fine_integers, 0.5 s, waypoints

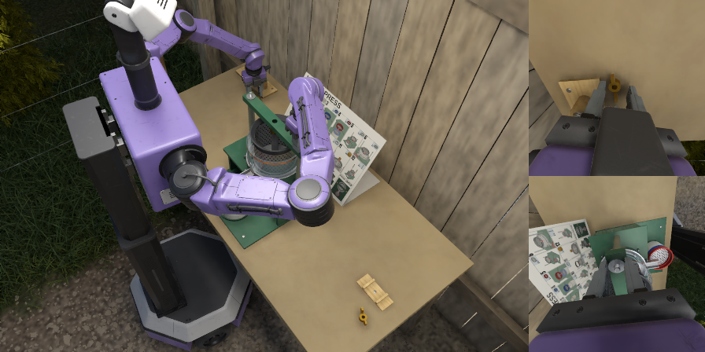R 430 -147 362, 0 0 -100, -99 -15 0, 29. L 541 429 35, 0 0 -100, -99 11 0, 40. Base. Camera -50 -888 1394, 26 54 -80, 89 -45 -1
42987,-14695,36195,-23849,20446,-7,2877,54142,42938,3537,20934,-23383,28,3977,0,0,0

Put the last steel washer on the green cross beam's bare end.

43000,-14686,35829,-23846,20445,-9,0,53602,43069,2038,21567,-22802,22,3976,2,-1,-2
